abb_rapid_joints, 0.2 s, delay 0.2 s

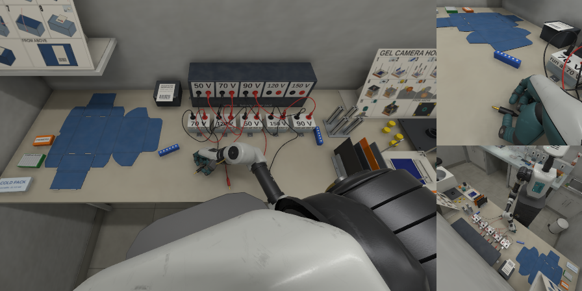R joints -10 9 95 -132 59 159, 350 -54 13, -15 45 -88, 94 33 0, 10, tips 17 29 106, 18 65 108, 7 44 74, -10 40 66, -21 39 60. Torso joints 428. Base. Head -20 60. Camera 54 -26 713, 46 -17 -87, -34 -94 0
MoveAbsJ [-9.8,9.0,95.4,-131.7,59.4,158.6], vmax, fine, tool0;
g_MoveTo 10.1;
Set_thumb [17.1,29.3,106.1];
Set_index [17.6,64.8,108.2];
Set_middle [6.5,43.9,74.0];
Set_ring [-9.8,40.4,66.1];
Set_little [-21.0,39.5,59.5];
Set_torso [427.7];
Set_base [0.0,0.0,0.0];
Set_head [-20.1,60.2];

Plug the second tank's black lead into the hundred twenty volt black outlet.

MoveAbsJ [-10.0,7.7,92.4,-131.6,57.2,155.7], vmax, fine, tool0;
g_MoveTo 10.0;
Set_thumb [17.1,29.2,106.9];
Set_index [17.6,64.9,108.1];
Set_middle [5.8,43.2,73.2];
Set_ring [-9.9,40.4,66.2];
Set_little [-21.4,39.5,58.8];
Set_base [0.1,0.0,0.0];
